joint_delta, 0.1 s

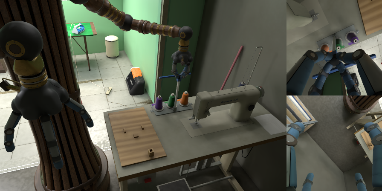R joints 24 85 -83 96 85 -97 -18, 678 -2 553, 0 0 -100, 0 100 0, 195, tips 0 -110 179, 109 0 179, 0 109 179, -109 0 179. L joints -51 -57 89 101 56 -94 71, 228 795 311, 0 1 -100, 18 -98 -1, 21, tips 0 20 178, 20 -1 178, -1 -20 179, -21 0 179. Torso joints 661. Base. Camera 1165 37 1010, -71 37 -60, 45 89 3

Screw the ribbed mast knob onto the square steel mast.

L499460464501536538262485t500486493i479501488m501519489r520501488 B500500500
